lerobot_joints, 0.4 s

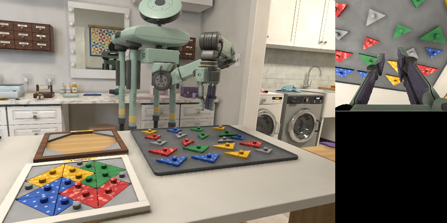R joints -52 112 79 106 66 94 122, 681 -41 155, -1 1 -100, -3 100 1, 26. Torso joints 605. Base. Camera 1373 -589 293, -86 47 -19, 47 88 4
{"j1.pos": -51.7, "j2.pos": 111.7, "j3.pos": 79.4, "j4.pos": 105.5, "j5.pos": 66.1, "j6.pos": 94.3, "j7.pos": 121.9, "grip.pos": 21, "t1.pos": 605.4, "forward.pos": 0.0, "left.pos": 0.0, "turn_left.pos": 0.0}

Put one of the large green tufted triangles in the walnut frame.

{"j1.pos": -37.5, "j2.pos": 108.3, "j3.pos": 87.8, "j4.pos": 94.0, "j5.pos": 71.6, "j6.pos": 90.9, "j7.pos": 121.2, "grip.pos": 21, "t1.pos": 605.4, "forward.pos": 0.1, "left.pos": 0.1, "turn_left.pos": 0.0}
